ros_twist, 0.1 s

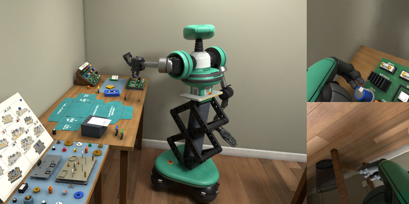R -200 -287 452, -95 32 -1, -20 -63 -75, 96, tips 15 -12 123, 21 106 124, 4 106 125, -13 107 122, -28 104 102. L 641 116 863, -1 -1 -100, -31 95 0, 32, tips 15 -23 125, 24 -70 126, 6 -69 126, -10 -41 61, -21 -39 56. Base. Camera -1007 1406 1546, 67 -62 -41, -66 -75 7

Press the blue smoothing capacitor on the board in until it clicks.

right_twist: {linear: {x: 0.000, y: 0.000, z: 0.000}, angular: {x: 0.00, y: 0.00, z: 0.00}}
right_gripper: {position: 0.096}
right_thumb: {thumb_x: 0.000, thumb_y: 0.000, thumb_z: 0.000}
right_index: {index_x: 0.000, index_y: 0.000, index_z: 0.000}
right_middle: {middle_x: 0.000, middle_y: 0.000, middle_z: 0.000}
right_ring: {ring_x: 0.000, ring_y: 0.000, ring_z: 0.000}
right_little: {little_x: 0.000, little_y: 0.000, little_z: 0.000}
left_twist: {linear: {x: 0.000, y: 0.000, z: 0.000}, angular: {x: 0.00, y: 0.00, z: 0.00}}
left_gripper: {position: 0.032}
left_thumb: {thumb_x: 0.000, thumb_y: 0.000, thumb_z: 0.000}
left_index: {index_x: 0.000, index_y: 0.000, index_z: 0.000}
left_middle: {middle_x: 0.000, middle_y: 0.000, middle_z: 0.000}
left_ring: {ring_x: 0.001, ring_y: -0.004, ring_z: 0.009}
left_little: {little_x: -0.005, little_y: -0.001, little_z: 0.012}
cmd_vel: {linear: {x: 0.000, y: 0.000}, angular: {z: 0.00}}
